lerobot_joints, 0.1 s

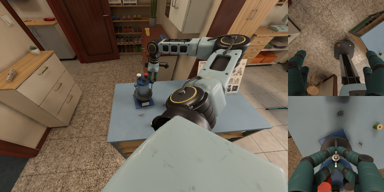R joints 52 107 -63 105 98 -79 -113, 334 -536 253, 0 0 -100, -39 92 0, 0, tips 18 -7 131, 19 8 131, -19 7 130, -19 -8 130. L joints 153 30 -127 82 -40 101 -51, 440 182 560, 0 0 -100, 0 -100 0, 112, tips 19 66 131, 19 -66 131, -19 -66 131, -19 66 131. Torso joints 799. Base. Head -57 50. Camera 95 -66 695, 35 -54 -77, -83 -55 0
{"right_j1.pos": 52.4, "right_j2.pos": 106.8, "right_j3.pos": -63.0, "right_j4.pos": 104.7, "right_j5.pos": 97.7, "right_j6.pos": -78.5, "right_j7.pos": -113.2, "right_grip.pos": 0, "right_thumb_x.pos": 18.5, "right_thumb_y.pos": -7.1, "right_thumb_z.pos": 130.7, "right_index_x.pos": 18.6, "right_index_y.pos": 7.8, "right_index_z.pos": 130.8, "right_middle_x.pos": -18.6, "right_middle_y.pos": 7.1, "right_middle_z.pos": 130.4, "right_ring_x.pos": -18.6, "right_ring_y.pos": -8.1, "right_ring_z.pos": 130.4, "left_j1.pos": 153.4, "left_j2.pos": 29.8, "left_j3.pos": -127.4, "left_j4.pos": 81.9, "left_j5.pos": -39.6, "left_j6.pos": 100.9, "left_j7.pos": -51.4, "left_grip.pos": 100, "left_thumb_x.pos": 18.6, "left_thumb_y.pos": 66.1, "left_thumb_z.pos": 131.0, "left_index_x.pos": 18.6, "left_index_y.pos": -66.1, "left_index_z.pos": 131.0, "left_middle_x.pos": -18.6, "left_middle_y.pos": -66.1, "left_middle_z.pos": 131.0, "left_ring_x.pos": -18.6, "left_ring_y.pos": 66.1, "left_ring_z.pos": 131.0, "t1.pos": 799.3, "forward.pos": 0.0, "left.pos": 0.0, "turn_left.pos": 0.0, "pan.pos": -56.6, "tilt.pos": 49.8}

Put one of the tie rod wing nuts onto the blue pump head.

{"right_j1.pos": 52.4, "right_j2.pos": 106.7, "right_j3.pos": -63.0, "right_j4.pos": 104.7, "right_j5.pos": 97.6, "right_j6.pos": -78.4, "right_j7.pos": -113.0, "right_grip.pos": 0, "right_thumb_x.pos": 18.5, "right_thumb_y.pos": -8.2, "right_thumb_z.pos": 130.7, "right_index_x.pos": 18.6, "right_index_y.pos": 8.8, "right_index_z.pos": 130.8, "right_middle_x.pos": -18.6, "right_middle_y.pos": 8.1, "right_middle_z.pos": 130.4, "right_ring_x.pos": -18.6, "right_ring_y.pos": -9.1, "right_ring_z.pos": 130.4, "left_j1.pos": 153.3, "left_j2.pos": 29.7, "left_j3.pos": -127.4, "left_j4.pos": 81.8, "left_j5.pos": -39.6, "left_j6.pos": 100.9, "left_j7.pos": -51.4, "left_grip.pos": 100, "left_thumb_x.pos": 18.6, "left_thumb_y.pos": 66.1, "left_thumb_z.pos": 131.0, "left_index_x.pos": 18.6, "left_index_y.pos": -66.1, "left_index_z.pos": 131.0, "left_middle_x.pos": -18.6, "left_middle_y.pos": -66.1, "left_middle_z.pos": 131.0, "left_ring_x.pos": -18.6, "left_ring_y.pos": 66.1, "left_ring_z.pos": 131.0, "t1.pos": 799.3, "forward.pos": 0.0, "left.pos": -0.1, "turn_left.pos": 0.0, "pan.pos": -56.6, "tilt.pos": 49.8}
